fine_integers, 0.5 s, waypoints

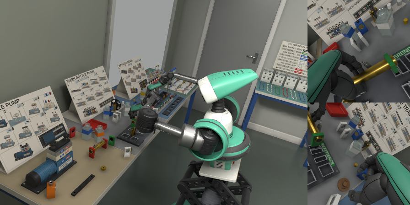R 581 -296 136, 0 0 -100, 83 55 0, 28, tips 15 17 125, 15 76 126, 6 44 74, -10 41 66, -21 39 60. L 563 -52 85, -4 -5 -100, -100 -5 4, 18, tips 14 -30 124, 23 -63 125, 6 -64 125, -10 -43 56, -22 -42 51. Base. Camera -19 1264 882, 31 -85 -42, -90 -41 17
58113,-29635,13621,14881,27661,3,2753,1521,1741,12456,1539,7621,12565,615,4366,7423,-959,4054,6624,-2085,3938,5975,56309,-5240,8459,22311,-21208,181,1844,1406,-3027,12391,2303,-6342,12518,610,-6400,12461,-998,-4318,5580,-2177,-4164,5059,0,0,0

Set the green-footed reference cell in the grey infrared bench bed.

58096,-29627,13634,14880,27659,-1,2776,1523,1759,12456,1538,7623,12567,614,4348,7468,-966,4085,6630,-2063,3936,5982,56180,-5160,7268,22296,-21203,194,381,1596,-5131,11694,2162,-5258,12171,560,-5477,12103,-1009,-4343,5562,-2140,-4165,5057,0,3,2
